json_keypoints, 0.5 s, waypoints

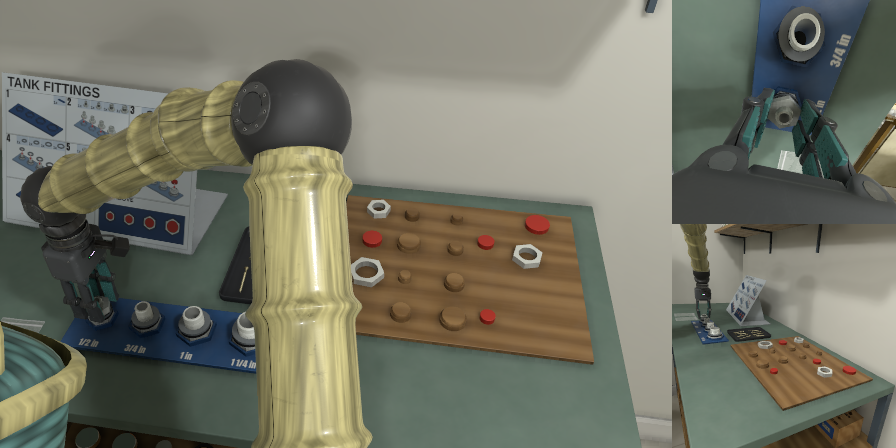R 601 251 56, 0 1 -100, -99 10 0, 37. Base. Camera -39 -262 869, 73 11 -67, 14 -99 -1
{"arm": {"points": [601.5, 250.3, 176.4, 629.4, 248.2, 56.3, 573.2, 254.2, 56.5]}, "base": [0.0, 0.0, 0.000]}

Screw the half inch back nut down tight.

{"arm": {"points": [600.7, 250.4, 176.2, 634.6, 247.7, 56.1, 566.3, 254.9, 56.3]}, "base": [0.2, 0.0, 0.000]}
